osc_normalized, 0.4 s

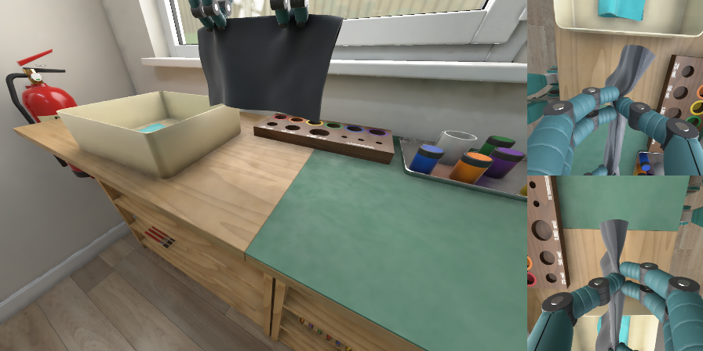R 478 126 252, 0 0 -100, -100 -1 0, 0, tips 0 -1 140, 12 13 144, -12 14 145. L 478 250 253, 0 0 -100, 100 -1 0, 0, tips 0 9 142, 12 -4 145, -12 -5 144. Base. Head 25 35. Camera 189 36 211, 74 35 -57, 42 -91 0

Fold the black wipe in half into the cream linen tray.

[-0.004, 0.000, -0.002, 0.000, 0.000, 0.000, 1.00, 0.000, 0.000, 0.000, 0.000, 0.000, 0.000, 0.000, 0.000, 0.000, 0.000, 0.000, 0.000, 0.000, 0.000, 0.000, 1.00, 0.000, 0.000, 0.000, 0.000, 0.000, 0.000, 0.000, 0.000, 0.000, 0.017, 0.437, 0.000, 0.000, 0.000]
